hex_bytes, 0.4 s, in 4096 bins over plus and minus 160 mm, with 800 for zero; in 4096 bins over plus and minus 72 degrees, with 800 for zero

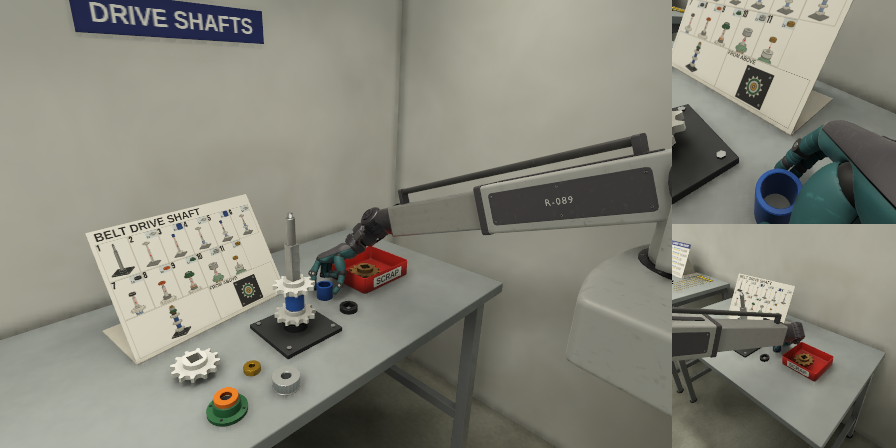R -37 531 993, -19 87 -45, -92 0 39, 47, tips 15 15 122, 24 77 123, 6 78 123, -9 31 78, -18 32 70. Base. Camera 560, 0 33 94, 100 1 0

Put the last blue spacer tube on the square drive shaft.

8008008008008008009AE8038148088007C98007FF7B8800800800800800800800800800800
